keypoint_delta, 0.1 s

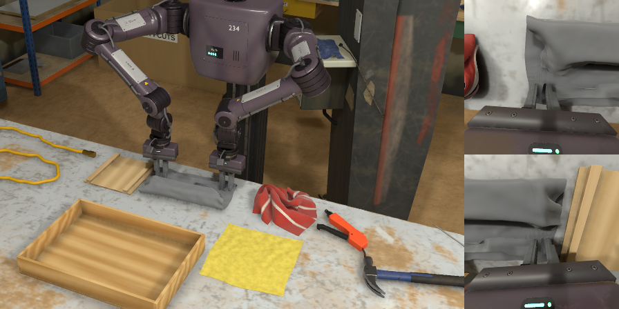R -204 1099 1637, 0 100 0, -98 0 19, 16. L 19 1099 1576, 1 100 0, -94 1 34, 16. Base. Camera 1114, 2 53 85, 100 -3 0

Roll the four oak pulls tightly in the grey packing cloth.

R500502500504500500495500502 L500502500504500499496500502
